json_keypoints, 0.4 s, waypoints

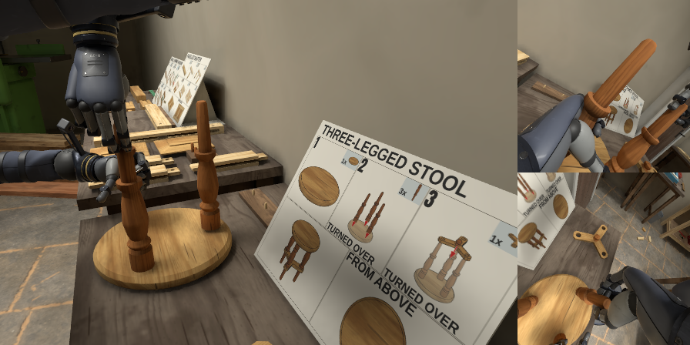R 358 -35 274, 13 35 -93, -33 -87 -37, 22, tips 15 28 124, 24 64 126, 6 65 126, -10 40 66, -21 39 59. L 394 72 155, 1 -99 -12, -99 1 -16, 44, tips 0 28 112, 19 -31 80, 6 -32 77, -8 -25 78, -18 -30 93. Base. Camera 260 -635 437, 47 80 -37, 86 -51 -2
{"right": {"points": [342.8, -76.9, 385.8, 364.8, -17.1, 282.1, 351.1, -53.2, 266.7], "thumb": [14.9, 27.6, 124.2], "index": [24.0, 63.9, 125.8], "middle": [6.4, 64.5, 125.6], "ring": [-9.8, 39.9, 65.9], "little": [-21.5, 39.3, 59.3]}, "left": {"points": [392.5, 191.6, 169.2, 362.2, 72.7, 149.6, 425.7, 72.3, 159.7], "thumb": [-0.3, 28.2, 112.0], "index": [18.9, -30.6, 80.4], "middle": [5.6, -31.7, 76.8], "ring": [-7.6, -25.0, 78.1], "little": [-18.4, -29.9, 93.4]}, "base": [0.0, 0.0, 0.000]}

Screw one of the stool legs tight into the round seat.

{"right": {"points": [334.4, -71.9, 385.3, 364.1, -24.7, 278.4, 352.8, -42.3, 269.9], "thumb": [19.8, 67.4, 106.7], "index": [21.2, 44.5, 117.8], "middle": [4.8, 45.0, 116.1], "ring": [-9.7, 39.9, 61.3], "little": [-20.4, 40.3, 54.8]}, "left": {"points": [392.3, 191.6, 165.7, 362.1, 72.7, 146.5, 425.6, 72.3, 156.7], "thumb": [-1.3, 27.8, 112.6], "index": [18.9, -30.4, 81.0], "middle": [5.3, -32.5, 71.8], "ring": [-8.0, -25.1, 71.9], "little": [-15.5, -30.1, 93.3]}}
